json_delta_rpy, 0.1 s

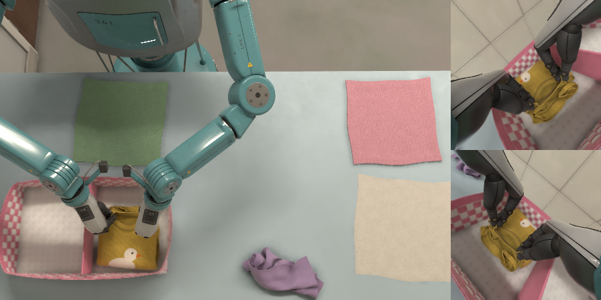R 621 -44 836, -11 16 -98, 97 23 -7, 0, tips 15 40 126, 23 51 126, 6 50 126. L 630 51 837, -10 -15 -98, -97 22 7, 0, tips 14 -40 125, 22 -50 125, 5 -50 126. Base. Camera 731 261 2042, -23 0 -97, 0 100 0

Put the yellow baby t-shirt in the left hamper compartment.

{}
